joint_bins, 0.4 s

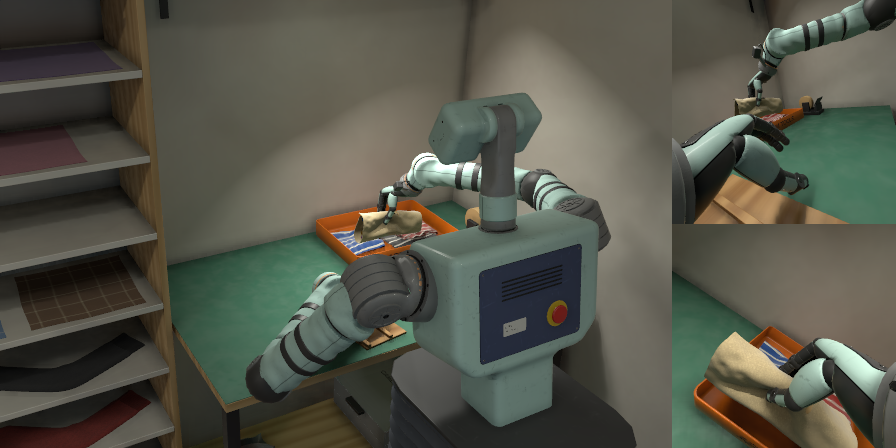R joints 78 50 -63 72 83 -56 63, 696 -173 129, 1 30 -95, 100 0 2, 8, tips 12 23 105, 17 44 106, 2 42 105. L joints 34 34 -42 111 65 -38 34, 443 -31 69, -10 -70 -71, -79 49 -37, 45, tips 13 -11 105, 18 -68 106, 3 -68 105. Torso joints 196. Base. Camera -845 845 1013, 78 -44 -44, -48 -87 2

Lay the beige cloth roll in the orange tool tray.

130 122 129 115 132 130 118 0 128 128 128 128 128 128 128 128 128 128 128 128 128 128 128 128 142 128 128 128 128 128 128 128 128 128 128 128 128 128
